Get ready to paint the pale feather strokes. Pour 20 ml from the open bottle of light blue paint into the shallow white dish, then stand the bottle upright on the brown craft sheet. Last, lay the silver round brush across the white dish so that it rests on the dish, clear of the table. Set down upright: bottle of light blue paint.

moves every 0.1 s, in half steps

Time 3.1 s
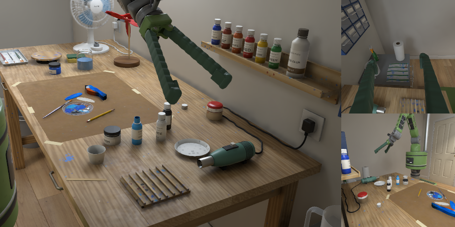C526 R521588448555554436424501435140e435467459

hold
R497504504504502498500
R491510509509504495496
R484518516514508492500
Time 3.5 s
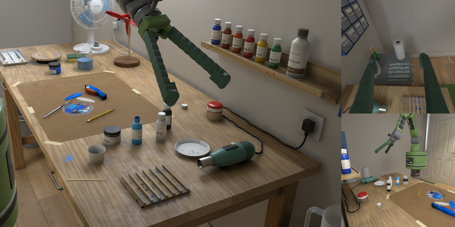C526 R520590450555555437423506437140e435466459

R479524523522512490492
R475530530527514487500
R474532531529516486496
R472532532530516488500
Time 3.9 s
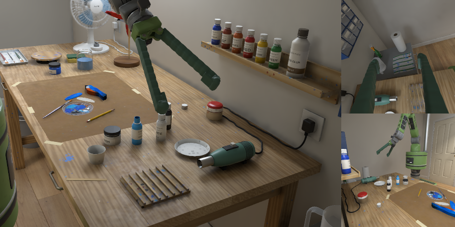C526 R514596456555562443418526449128e433466461

R473532533530516488496
R473530533532516487500
R471530534532516487497
R471530534530518488500
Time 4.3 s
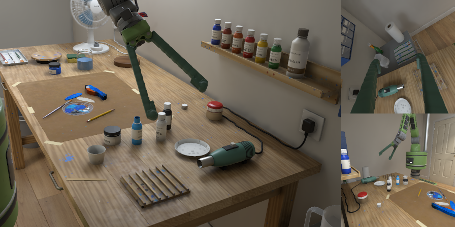C526 R508603464555568451416545468121e430466462

R472530536528518489496
R472530536529518491500
R472530536531518490496
R472528536531518490500
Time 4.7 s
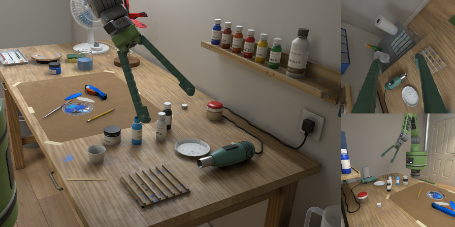C526 R501610472555573459418557492113e427466465

R473528538531518490496
R473526538530518492500
R471526539530518492496
R472526541530520492500
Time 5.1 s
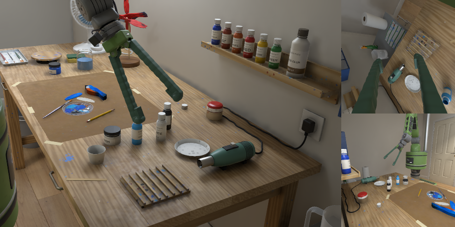C526 R495615481556577469424562517106e425467467

R472526541530520492496
R472524541530520492500
R472524541531520494496
R470524542529520495500
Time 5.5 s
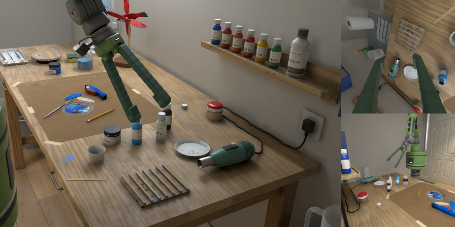C526 R489621490556580478432560543098e422468471

R470524542529520495496
R471522543529520495500
R471522543530522497497
R472522545530522497500
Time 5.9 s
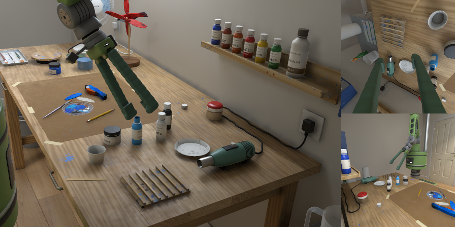C526 R482626499556582486443550566091e419470475

R472522545530522497496
R471522546530522497500
R471522546529522498496
R471522546530522500500
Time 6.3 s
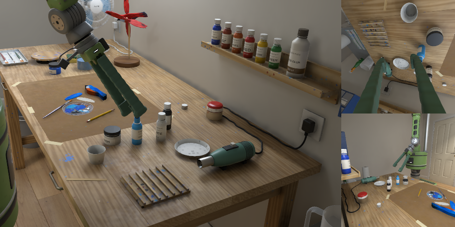C526 R476631510557582495458535584083e416473479

R471524546530522500496
R469526547530522500500
R469526547530522500496
R470526544528522501500
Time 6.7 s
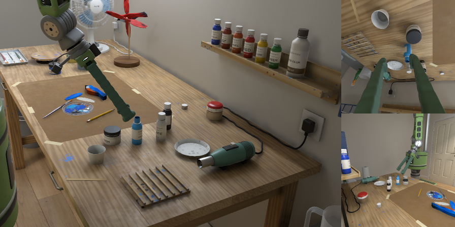C526 R469637520557582503474515595075e412478485

R473526542526520502500
R478522535522516502500
R484516525517512502500
R490508515510506501500
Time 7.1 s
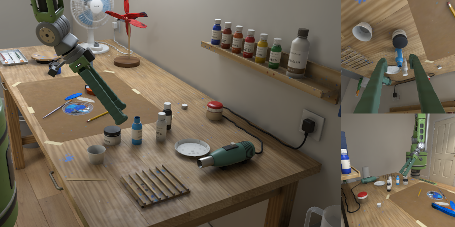C526 R465641527557582508485501599075e409482489

R497502506504502500500
hold
hold
hold
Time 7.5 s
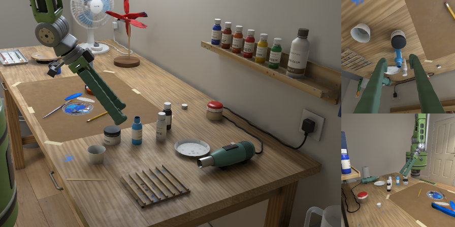C526 R464641527557582509486500599075e409483490

R503502501
R512510500
R526524502500500500490
R541542505
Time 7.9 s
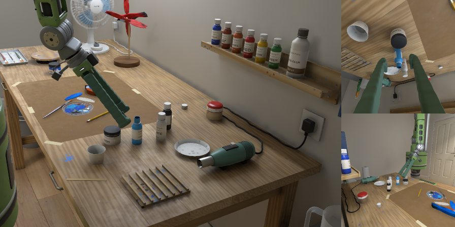C526 R469645528557582508486500599075e411485491

R549556505500500500479
R545558507
R538552506500498500479
R527540503
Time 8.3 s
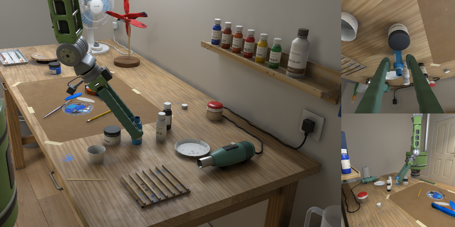C526 R478657529557582508485501599051e420496495

R519528501
R508514502
hold
hold
R500498500500500500481
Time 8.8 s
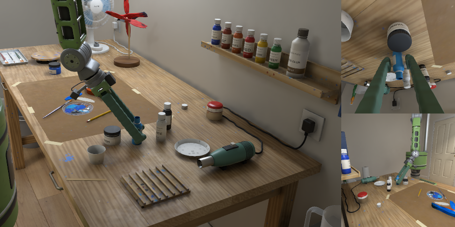C526 R480660529557582508485500599050e422500496

hold
hold
hold
hold
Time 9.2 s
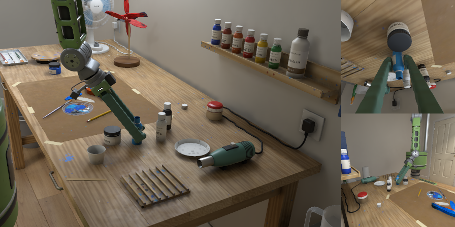C526 R480660529557582508485500599034e422500496

hold
hold
R500492500
R500482500500500500497
R500468500
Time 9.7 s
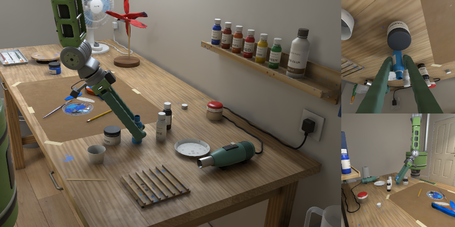C526 R480658529557582508485500599033e422498495

R499460498
R499472498
hold
hold
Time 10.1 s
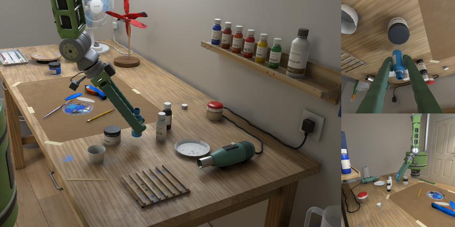C526 R480652529557582508485500599033e421493493

hold
hold
R504490495501506502500
R509480491500514504500
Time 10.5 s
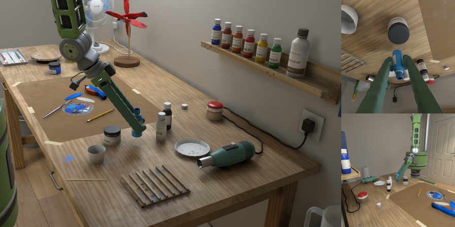C526 R480652529557582507487500599032e421493492

R512468484499522507500
R515460478500528512500
R520458478502530515500
R522460478502530517500
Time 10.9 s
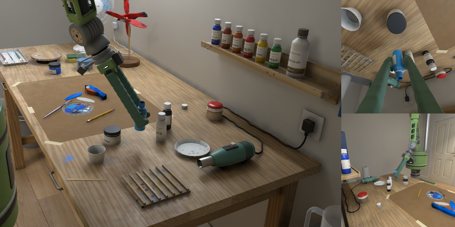C526 R483643524550586498506499600032e423486487

R528464480503530519500
R532470484506530519500
R535478485509530520500
R539484488512528521500
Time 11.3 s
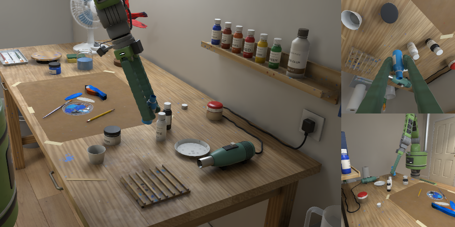C526 R490637521536593492529497596032e431481479

R542490488513526520500
R545494491516524521500
R547502494518524520500
R550508500518524520500
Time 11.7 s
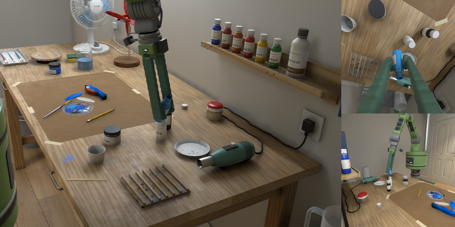C526 R500635519519598498548492587032e442482472

R551516506520522519500
R551524513521522518500
R547534520523522517500
R543544529525520516500
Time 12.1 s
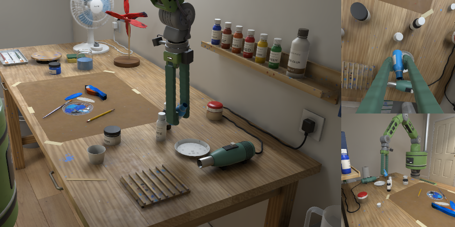C526 R512641521505599511564488576032e455491467

R535554533524520514500
R526558534521518513500
R514548529517514511500
R504534520513510507500
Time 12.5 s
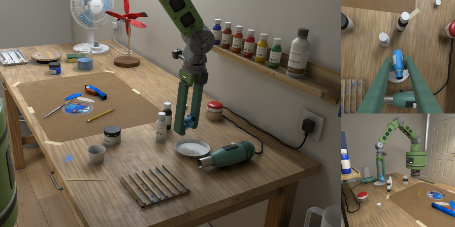C526 R518652528497597526575485565032e464505466

R500516509
hold
hold
hold
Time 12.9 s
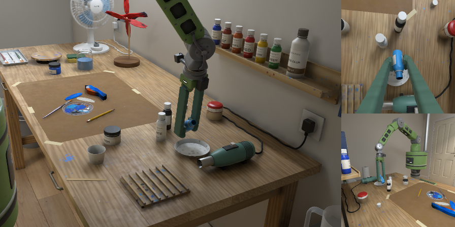C526 R518654530497596528576484563032e465507466

hold
hold
hold
hold
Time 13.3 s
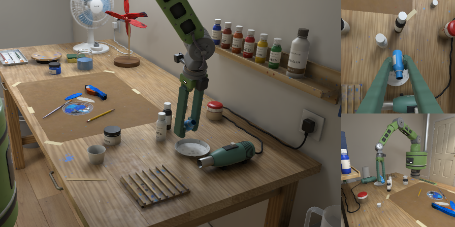C526 R518654530497596528576484563032e465507466

hold
hold
hold
hold
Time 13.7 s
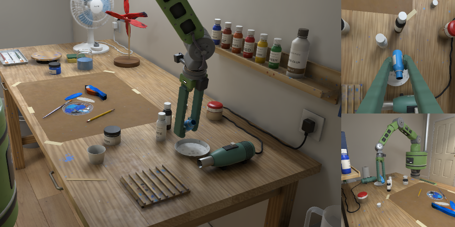C526 R518654530497596528576484563032e465507466

hold
hold
hold
hold
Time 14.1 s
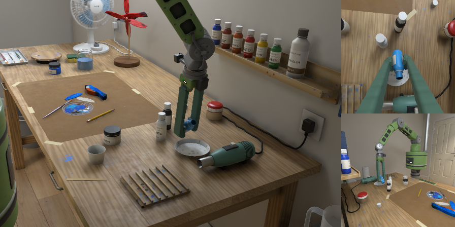C526 R518654530497596528576484563032e465507466

hold
hold
hold
hold
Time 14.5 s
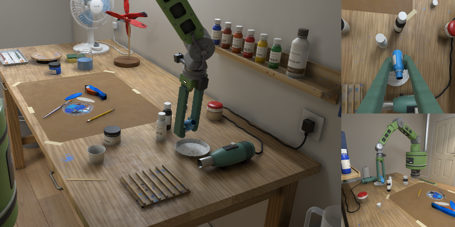C526 R518654530497596528576484563032e465507466

hold
hold
hold
hold
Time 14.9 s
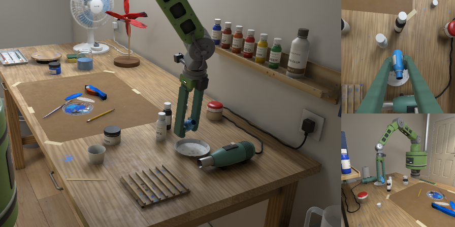C526 R518654530497596528576484563032e465507466

hold
hold
hold
hold
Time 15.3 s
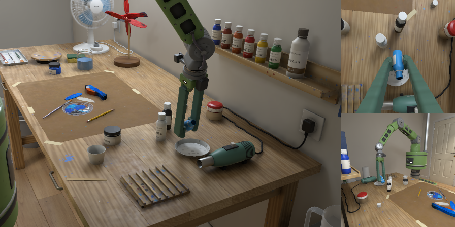C526 R518654530497596528576484563032e465507466

hold
hold
hold
hold
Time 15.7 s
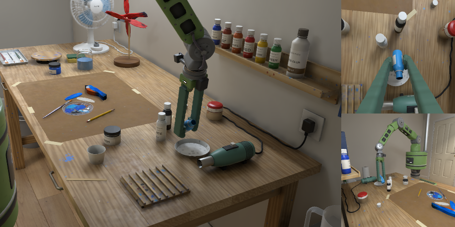C526 R518654530497596528576484563032e465507466

hold
hold
hold
hold
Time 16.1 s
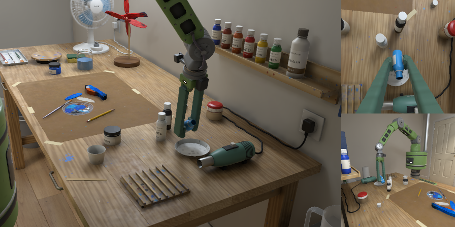C526 R518654530497596528576484563032e465507466

hold
hold
hold
hold
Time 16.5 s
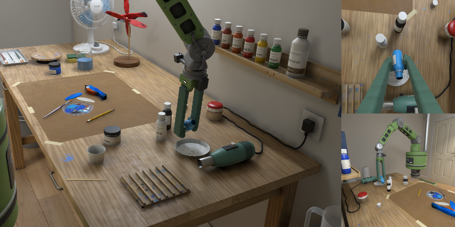C526 R518654530497596528576484563032e465507466

hold
hold
hold
hold
